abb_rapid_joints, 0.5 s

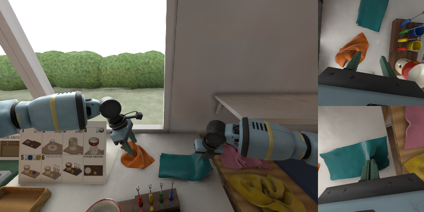R joints 114 43 -103 101 77 -71 65, 546 -221 89, 20 0 -98, -8 -100 -1, 2. L joints 129 35 -108 95 112 -66 -37, 527 120 190, -1 -29 -96, -100 1 1, 55. Torso joints 430. Base. Head 0 29. Camera 192 0 577, 88 0 -48, 0 -100 0
T_ROB_R: MoveAbsJ [113.8,43.0,-103.4,100.6,76.7,-70.8,65.3], vmax, fine, tool0;
T_ROB_R: g_MoveTo 2.0;
T_ROB_L: MoveAbsJ [129.1,34.7,-108.4,94.7,112.0,-66.0,-36.7], vmax, fine, tool0;
T_ROB_L: g_MoveTo 54.9;
Set_torso [429.7];
Set_base [0.0,0.0,0.0];
Set_head [0.0,28.5];

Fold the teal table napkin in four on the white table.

T_ROB_R: MoveAbsJ [111.1,46.6,-106.1,99.5,74.3,-66.0,62.2], vmax, fine, tool0;
T_ROB_R: g_MoveTo 0.0;
Set_base [0.1,-0.1,0.0];
Set_head [-0.1,28.7];
